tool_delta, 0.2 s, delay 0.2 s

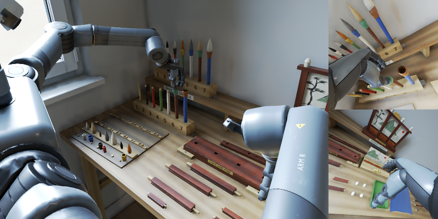R 240 449 439, 0 100 0, 87 0 50, 96, tips 17 -13 122, 29 106 123, 6 107 125, -18 107 121. L 36 498 1088, 6 100 0, -55 3 -84, 29, tips 17 -23 124, 25 -68 125, 6 -68 125, -13 -40 66. Base. Camera 711, -2 49 87, 100 5 0

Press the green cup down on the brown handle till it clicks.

R500499500t500500500 L499493500500500500512t497512501i500500500m500500500r500500500 B500500500
